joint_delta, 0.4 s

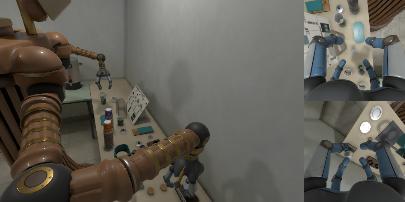R joints 88 92 -94 103 91 -85 -66, 548 -619 349, 0 0 -100, 16 99 0, 56, tips 0 -38 179, 37 0 179, 1 38 179, -38 0 179. L joints 107 94 -101 131 105 -71 54, 385 456 329, 2 -35 -94, -82 -54 18, 98, tips 0 59 179, 58 0 179, 0 -59 179, -59 0 179. Torso joints 425. Base. Camera 237 -869 948, 40 77 -50, 91 -40 10

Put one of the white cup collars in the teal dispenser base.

R500499499501498501501501t500500500i500500500m500500500r500500500 L496577433405517549523499t500500500i500500500m500500500r500500499 T502 B500500500
